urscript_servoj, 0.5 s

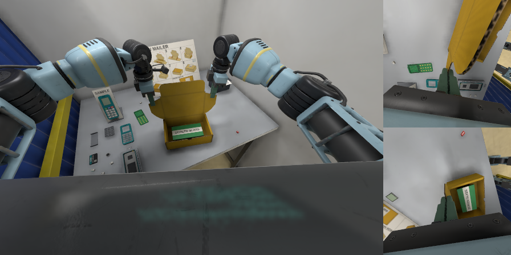R joints 88 16 -71 56 80 -96 -56, 580 -130 1042, -4 12 -99, -100 -6 4, 2. L joints 96 24 -91 73 -89 90 -29, 539 153 1041, -3 0 -100, -97 -22 3, 2. Torso joints 519. Base. Camera 84 -4 1435, 61 -3 -79, -5 -100 0
servoj([1.5276, 0.2762, -1.2427, 0.9697, 1.3968, -1.6720, -0.9725]) # right
rq_move(250) # right
servoj([1.6826, 0.4250, -1.5861, 1.2663, -1.5502, 1.5673, -0.5045]) # left
rq_move(250) # left
set_torso([0.519])
set_base([0.000, 0.000, 0.0000])

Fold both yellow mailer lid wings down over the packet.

servoj([1.4883, 0.3617, -1.2369, 1.2023, 1.3546, -1.6460, -0.3323]) # right
rq_move(255) # right
servoj([1.6795, 0.4529, -1.5839, 1.3687, -1.5600, 1.5531, 0.0730]) # left
rq_move(254) # left
